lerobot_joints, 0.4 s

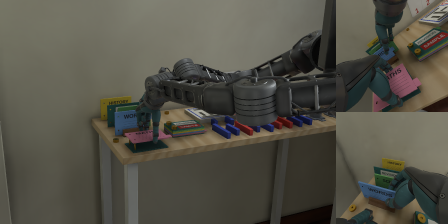R joints 46 36 -46 102 12 -95 113, 647 -241 78, 46 20 -86, 41 -91 0, 22, tips 15 28 125, 24 65 126, 7 64 125, -10 40 66. L joints 81 6 -89 60 89 -48 -13, 623 -122 42, 2 -1 -100, -43 90 -2, 80, tips 14 0 125, 23 -95 126, 6 -95 125, -10 -43 56. Torso joints 205. Base. Camera 578 1203 541, -1 -95 -30, -100 1 2
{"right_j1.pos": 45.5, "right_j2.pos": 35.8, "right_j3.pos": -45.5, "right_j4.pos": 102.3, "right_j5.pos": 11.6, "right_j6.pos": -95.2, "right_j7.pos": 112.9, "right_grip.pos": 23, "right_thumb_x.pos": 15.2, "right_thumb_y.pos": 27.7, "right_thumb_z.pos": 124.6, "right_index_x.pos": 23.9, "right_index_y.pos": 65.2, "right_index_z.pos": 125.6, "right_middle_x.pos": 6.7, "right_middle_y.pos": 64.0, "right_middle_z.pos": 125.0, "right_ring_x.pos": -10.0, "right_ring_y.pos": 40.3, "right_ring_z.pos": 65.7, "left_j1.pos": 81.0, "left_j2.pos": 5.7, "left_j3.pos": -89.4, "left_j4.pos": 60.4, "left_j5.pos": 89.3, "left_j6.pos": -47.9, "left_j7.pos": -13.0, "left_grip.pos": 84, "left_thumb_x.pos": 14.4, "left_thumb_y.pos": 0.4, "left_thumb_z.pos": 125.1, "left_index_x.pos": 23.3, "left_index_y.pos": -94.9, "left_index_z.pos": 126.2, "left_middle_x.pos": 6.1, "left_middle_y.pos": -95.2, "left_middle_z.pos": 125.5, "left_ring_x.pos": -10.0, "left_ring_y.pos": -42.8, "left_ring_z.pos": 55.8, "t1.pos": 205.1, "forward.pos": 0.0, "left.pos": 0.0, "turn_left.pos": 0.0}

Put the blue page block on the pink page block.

{"right_j1.pos": 45.3, "right_j2.pos": 36.0, "right_j3.pos": -45.3, "right_j4.pos": 102.3, "right_j5.pos": 11.8, "right_j6.pos": -95.0, "right_j7.pos": 112.9, "right_grip.pos": 24, "right_thumb_x.pos": 15.1, "right_thumb_y.pos": 27.8, "right_thumb_z.pos": 124.6, "right_index_x.pos": 23.9, "right_index_y.pos": 65.1, "right_index_z.pos": 125.6, "right_middle_x.pos": 5.7, "right_middle_y.pos": 67.0, "right_middle_z.pos": 126.0, "right_ring_x.pos": -10.1, "right_ring_y.pos": 40.7, "right_ring_z.pos": 65.7, "left_j1.pos": 80.8, "left_j2.pos": 5.5, "left_j3.pos": -89.4, "left_j4.pos": 60.3, "left_j5.pos": 89.2, "left_j6.pos": -47.8, "left_j7.pos": -13.0, "left_grip.pos": 68, "left_thumb_x.pos": 14.2, "left_thumb_y.pos": -13.7, "left_thumb_z.pos": 126.1, "left_index_x.pos": 22.8, "left_index_y.pos": -88.5, "left_index_z.pos": 127.0, "left_middle_x.pos": 6.1, "left_middle_y.pos": -87.9, "left_middle_z.pos": 125.4, "left_ring_x.pos": -10.0, "left_ring_y.pos": -42.0, "left_ring_z.pos": 56.4, "t1.pos": 205.0, "forward.pos": -0.1, "left.pos": 0.1, "turn_left.pos": 0.0}
